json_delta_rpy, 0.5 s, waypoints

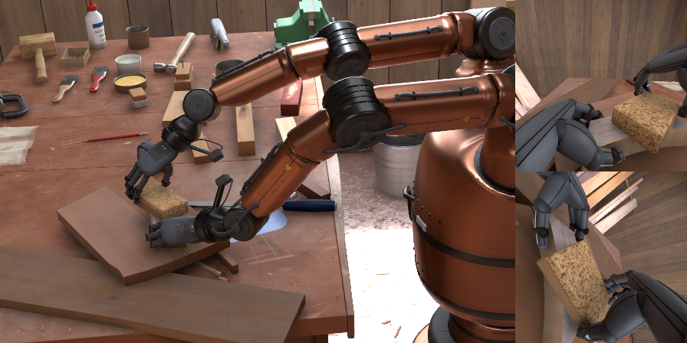R 746 -3 103, 27 -20 -94, 75 65 8, 58, tips 11 6 104, 18 76 105, 3 77 105, -11 68 102. L 704 96 70, 35 -73 -59, -93 -36 -11, 44, tips 13 -9 105, 17 -66 105, 3 -65 105, -11 -64 102. Camera 462 1541 985, 3 -88 -48, -100 -1 -6

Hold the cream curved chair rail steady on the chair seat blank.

{"right": {"position": {"x": 0.3, "y": -0.8, "z": -3.0}, "grip": 0.99, "thumb": {"thumb_x": 1.4, "thumb_y": -11.8, "thumb_z": -0.2}, "index": {"index_x": 0.1, "index_y": 9.3, "index_z": -0.5}, "middle": {"middle_x": 0.9, "middle_y": 8.0, "middle_z": 0.2}, "ring": {"ring_x": 0.0, "ring_y": 15.5, "ring_z": 0.1}}, "left": {"position": {"x": -0.3, "y": 0.6, "z": -1.9}, "rotation": {"roll": -0.2, "pitch": 0.5, "yaw": 0.1}, "grip": 0.36, "thumb": {"thumb_x": 3.2, "thumb_y": -37.7, "thumb_z": -10.8}, "index": {"index_x": -0.9, "index_y": 21.7, "index_z": -5.0}, "middle": {"middle_x": 0.4, "middle_y": 12.6, "middle_z": -3.0}, "ring": {"ring_x": -0.3, "ring_y": 5.9, "ring_z": -0.9}}}
